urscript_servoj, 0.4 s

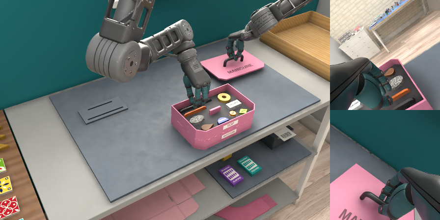R joints 1 57 -80 120 -32 -63 99, 209 -190 828, 0 1 -100, 100 0 0, 7, tips 15 36 124, 23 58 125, 6 58 126, -10 41 58. L joints -23 38 -51 122 41 -99 -119, 9 147 865, -8 -1 -100, 100 5 -8, 10, tips 16 -33 125, 24 -58 126, 7 -58 126, -10 -43 58. Torso joints 533. Base. Camera -688 683 1560, 66 -40 -64, -52 -86 0
servoj([0.0100, 0.9964, -1.3973, 2.0993, -0.5514, -1.1058, 1.7296]) # right
rq_move(237) # right
set_thumb([0.015, 0.036, 0.124]) # right
set_index([0.023, 0.058, 0.125]) # right
set_middle([0.006, 0.058, 0.126]) # right
set_ring([-0.010, 0.041, 0.058]) # right
servoj([-0.3948, 0.6671, -0.8815, 2.1334, 0.7083, -1.7230, -2.0726]) # left
rq_move(229) # left
set_thumb([0.016, -0.033, 0.125]) # left
set_index([0.024, -0.058, 0.126]) # left
set_middle([0.007, -0.058, 0.126]) # left
set_ring([-0.010, -0.043, 0.058]) # left
set_torso([0.533])
set_base([0.000, 0.000, 0.0000])

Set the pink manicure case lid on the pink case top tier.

servoj([0.0098, 1.0022, -1.3955, 2.1119, -0.5484, -1.1110, 1.7243]) # right
rq_move(255) # right
set_thumb([0.017, 0.056, 0.116]) # right
set_index([0.022, 0.050, 0.122]) # right
set_middle([0.006, 0.046, 0.121]) # right
set_ring([-0.010, 0.042, 0.056]) # right
servoj([-0.3949, 0.6688, -0.8741, 2.1354, 0.7154, -1.7231, -2.0689]) # left
rq_move(232) # left
set_thumb([0.015, -0.035, 0.124]) # left
set_index([0.024, -0.059, 0.126]) # left
set_ring([-0.010, -0.040, 0.065]) # left
